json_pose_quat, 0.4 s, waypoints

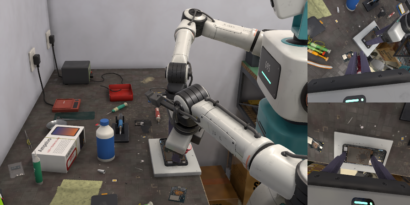R 400 -31 38, 0 2 -100, 14 -99 -2, 94. L 395 144 127, 7 -54 -84, -39 -79 47, 11. Base. Camera 432 973 646, 3 -91 -41, -100 -4 1
{"right": {"position": [0.400, -0.031, 0.038], "rotation": [0.011, -0.998, -0.070, -0.001], "gripper": 0.094}, "left": {"position": [0.395, 0.144, 0.127], "rotation": [0.267, 0.942, -0.181, 0.088], "gripper": 0.011}, "base": [0.000, 0.000, 0.000]}

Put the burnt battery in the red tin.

{"right": {"position": [0.400, -0.030, 0.034]}, "left": {"gripper": 0.000}}
